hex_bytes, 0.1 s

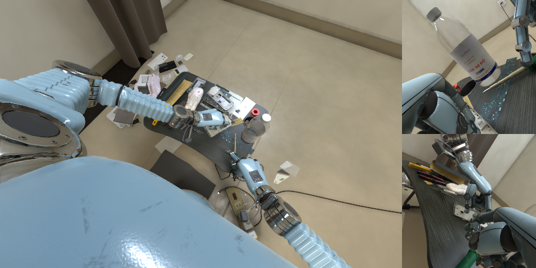R 148 600 78, -11 99 2, -23 -5 97, 0, tips 34 119 86, 32 166 127, 6 63 69, -9 58 62, -21 58 56. L 87 620 275, 9 99 6, -97 10 -21, 0, tips 18 -75 126, 17 -105 128, 7 -69 81, -9 -63 71, -20 -60 63. Camera 924, 0 93 36, 100 0 0

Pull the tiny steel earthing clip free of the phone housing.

800800800800800800FFF8008008008008008008008008008008008008008008007FC7F97FF81C7EC7E7FFF800800800800800800800800800800800800800800800
